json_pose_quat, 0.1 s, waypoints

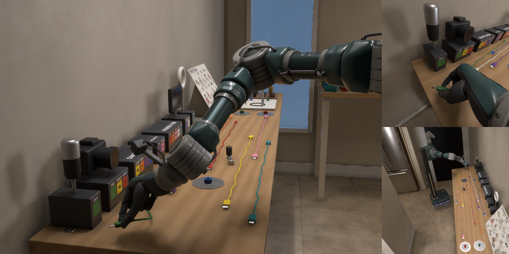R 589 -318 48, 51 16 -85, 30 -96 0, 2, tips 17 34 124, 17 57 126, 6 45 62, -10 43 56, -22 42 51. Base. Camera 533 540 454, -11 -97 -23, -99 12 -2
{"arm": {"position": [0.589, -0.318, 0.048], "rotation": [0.041, -0.951, -0.144, -0.272], "gripper": 0.002, "thumb": [0.017, 0.034, 0.124], "index": [0.017, 0.057, 0.126], "middle": [0.006, 0.045, 0.062], "ring": [-0.010, 0.043, 0.056], "little": [-0.022, 0.042, 0.051]}, "base": [0.000, 0.000, 0.000]}

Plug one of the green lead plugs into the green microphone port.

{"arm": {"position": [0.575, -0.332, 0.049], "rotation": [-0.004, -0.961, 0.022, -0.275], "gripper": 0.000, "thumb": [0.019, 0.050, 0.119], "index": [0.019, 0.041, 0.119], "ring": [-0.010, 0.042, 0.056], "little": [-0.021, 0.041, 0.051]}}
